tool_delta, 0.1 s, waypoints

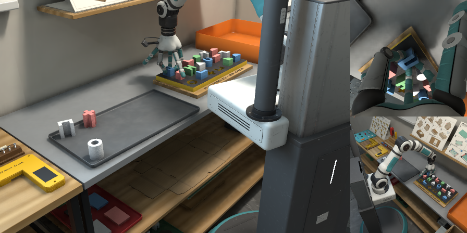R -34 565 1449, 0 100 1, 66 -1 75, 30, tips 0 -23 146, 110 -36 132, 13 19 147, -13 19 146, -109 -35 133. Base. Camera 1410, -1 48 88, 100 2 0

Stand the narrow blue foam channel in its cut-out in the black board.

R500500500501500500498t500501500i500500500m500499499r500498499l499500499 B500500500
